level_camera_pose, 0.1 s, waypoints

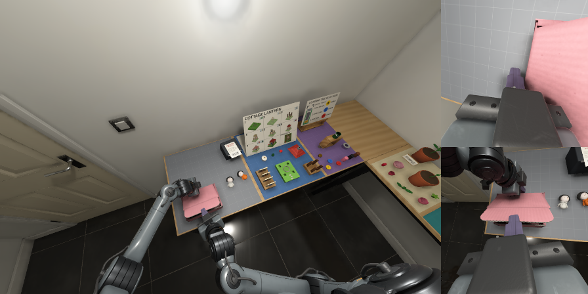R -74 728 97, -38 70 60, 85 0 53, 0. L -136 887 266, 20 92 33, 32 26 -91, 0. Base. Camera 949, 0 85 52, 100 0 0
R481682274462570560585500553000 L466722316520592533532526409000 B500500500

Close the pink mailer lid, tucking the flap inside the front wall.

R481688273463571560585501552000 L466722316519592533532526409000
